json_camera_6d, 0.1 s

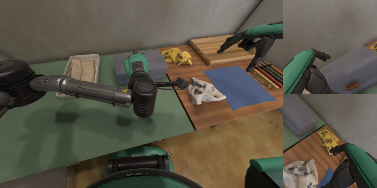R 350 -133 353, -2 53 85, -43 -77 47, 96, tips 15 -12 123, 24 106 124, 7 106 126, -10 40 66, -21 39 59. L -3 -102 394, -2 -5 100, 19 98 5, 96, tips 15 12 123, 24 -104 125, 6 -107 125, -10 -40 67, -21 -39 59. Base. Head -4 44. Camera 424, 2 -53 -84
{"right": {"position": [0.350, -0.133, 0.353], "rotation": [-0.905, 0.354, -0.237, -0.426, -0.772, 0.472], "gripper": 0.096, "thumb": [0.015, -0.012, 0.123], "index": [0.024, 0.106, 0.124], "middle": [0.007, 0.106, 0.126], "ring": [-0.010, 0.040, 0.066], "little": [-0.021, 0.039, 0.059]}, "left": {"position": [-0.003, -0.102, 0.394], "rotation": [0.982, -0.189, 0.014, 0.188, 0.981, 0.054], "gripper": 0.096, "thumb": [0.015, 0.012, 0.123], "index": [0.024, -0.104, 0.125], "middle": [0.006, -0.107, 0.125], "ring": [-0.010, -0.040, 0.067], "little": [-0.021, -0.039, 0.059]}, "base": [0.000, 0.000, 0.000], "head": [-0.069, 0.768]}

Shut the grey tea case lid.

{"right": {"position": [0.350, -0.133, 0.353], "rotation": [-0.905, 0.354, -0.236, -0.425, -0.772, 0.472], "gripper": 0.096, "thumb": [0.015, -0.012, 0.124], "index": [0.024, 0.106, 0.124], "middle": [0.007, 0.107, 0.126], "ring": [-0.010, 0.040, 0.066], "little": [-0.022, 0.040, 0.059]}, "left": {"position": [-0.013, -0.110, 0.373], "rotation": [0.979, -0.202, 0.016, 0.203, 0.977, -0.061], "gripper": 0.096, "thumb": [0.015, 0.012, 0.123], "index": [0.024, -0.106, 0.125], "middle": [0.006, -0.107, 0.125], "ring": [-0.010, -0.040, 0.067], "little": [-0.022, -0.039, 0.060]}, "base": [0.000, 0.000, 0.000], "head": [-0.066, 0.768]}
